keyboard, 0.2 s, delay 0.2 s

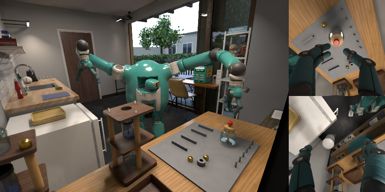R -398 158 952, -1 100 0, 100 1 3, 126, tips 0 -75 146, 12 74 147, -12 74 147. L 481 326 732, 1 100 -1, 6 -1 -100, 32, tips 0 25 145, 12 -24 147, -12 -24 146. Base. Camera 1315, -1 28 96, 100 5 0

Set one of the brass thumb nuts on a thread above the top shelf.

L> d14 f16 w22 q2 z8 thumb 0 2 0 index 0 -2 0 middle 0 -2 0
